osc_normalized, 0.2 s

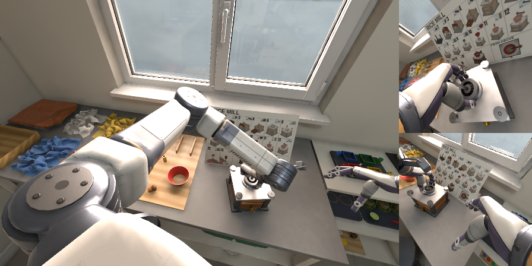R 632 -102 223, -34 26 -90, 61 79 0, 96, tips 15 -12 123, 21 106 124, 4 106 125, -13 107 122, -28 104 102. L 531 153 141, 2 0 -100, -51 -86 -1, 60, tips 15 -8 124, 24 -83 126, 7 -83 126, -10 -43 56, -22 -42 51. Base. Camera 111 56 754, 53 49 -69, 68 -74 0

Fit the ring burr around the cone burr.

[0.000, 0.000, 0.000, 0.000, 0.000, 0.000, -1.00, 0.000, 0.000, 0.000, 0.000, 0.000, 0.000, 0.000, 0.000, 0.000, 0.000, 0.000, 0.000, 0.000, 0.000, 0.000, 0.000, -0.001, 0.091, 0.000, 0.000, 0.000, -0.71, 0.000, 0.038, 0.000, 0.000, -0.044, 0.000, -0.004, -0.048, 0.000, 0.000, 0.014, 0.021, 0.000, 0.010, 0.025, 0.000, 0.000, 0.000]
